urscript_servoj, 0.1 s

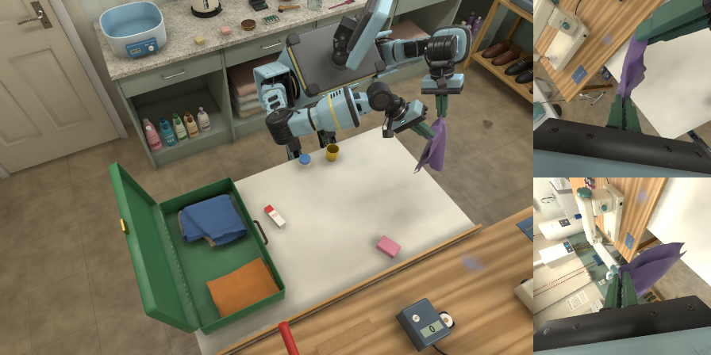R joints 144 24 -76 86 -92 59 -60, 619 17 388, 57 62 -54, -45 -31 -84, 4. L joints 158 21 -84 78 -84 104 0, 566 111 392, 43 4 -90, -75 -53 -39, 3. Torso joints 319. Base. Camera 1108 -740 1240, -54 23 -81, 43 90 -3
servoj([2.5078, 0.4210, -1.3243, 1.5076, -1.6036, 1.0283, -1.0534]) # right
rq_move(245) # right
servoj([2.7639, 0.3619, -1.4605, 1.3573, -1.4722, 1.8071, 0.0012]) # left
rq_move(247) # left
set_torso([0.319])
set_base([0.000, 0.000, 0.0000])

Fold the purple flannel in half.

servoj([2.5035, 0.4211, -1.3229, 1.4957, -1.6008, 1.0231, -1.0709]) # right
rq_move(241) # right
servoj([2.7676, 0.3593, -1.4659, 1.3558, -1.4837, 1.8077, 0.0035]) # left
rq_move(255) # left
